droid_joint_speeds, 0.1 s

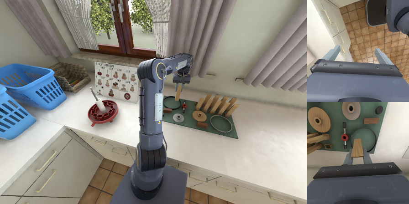R joints 56 23 -58 68 25 81 147, 37 -699 179, -1 2 -100, 97 26 0, 27. L joints -17 21 12 59 -23 109 -82, 450 162 385, -1 0 -100, -97 26 1, 110. Torso joints 583. Base. Head -69 46. Camera 1 -76 664, 25 -65 -72, -93 -36 0

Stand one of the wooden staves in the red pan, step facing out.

[-0.01, -0.01, 0.00, 0.01, -0.01, 0.00, 0.00, 1.00, 0.00, 0.00, 0.00, 0.00, 0.00, 0.00, 0.00, 0.00, 0.000, 0.016, 0.002, 0.06, 0.00, 0.00]
